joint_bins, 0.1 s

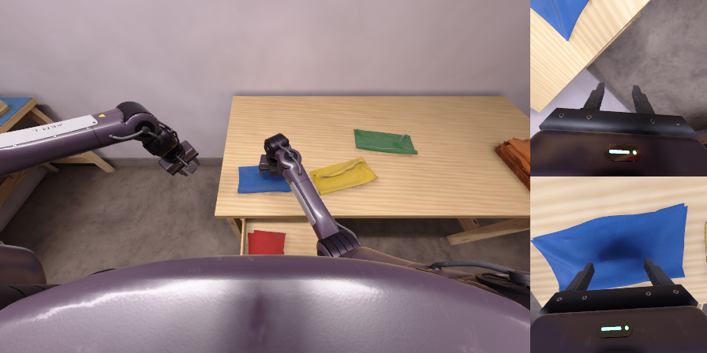R joints 20 -6 -22 77 -8 -93 34, 537 -37 847, 8 0 -100, -8 -100 0, 92. L joints 91 60 -108 104 -63 -13 -3, 508 285 942, 25 0 -97, -69 71 -18, 50. Torso joints 804. Base. Head 0 58. Camera 125 2 1500, 53 0 -85, 0 -100 0

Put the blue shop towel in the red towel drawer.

131 126 129 120 126 130 124 213 129 137 128 131 127 129 123 117 128 128 128 128 128 128
